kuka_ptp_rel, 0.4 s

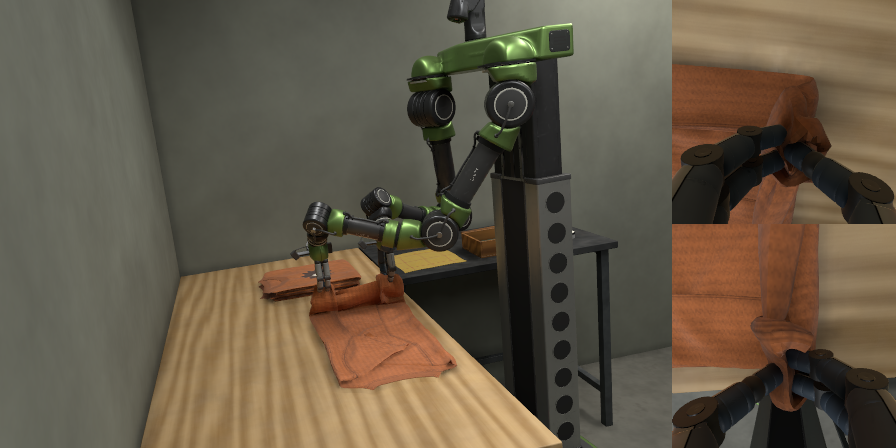R joints -17 -15 130 36 -95 123, 345 -71 104, 0 0 -100, -10 -100 0, 1, tips 0 -8 144, 12 9 146, -12 11 146. L joints -29 26 80 36 -88 118, 549 -107 105, 0 0 -100, -10 -99 0, 0, tips 0 8 144, 12 -6 145, -12 -5 146. Torso joints 648. Base. Camera 963 1560 646, -27 -94 -20, -95 30 -12

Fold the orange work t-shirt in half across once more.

R: PTP_REL {A1 -0.80, A2 0.29, A3 -0.03, A4 -0.29, A5 0.22, A6 0.74}
R: GRIP(0.0)
L: PTP_REL {A1 0.41, A2 -0.19, A3 0.58, A4 0.13, A5 -0.54, A6 -0.08}
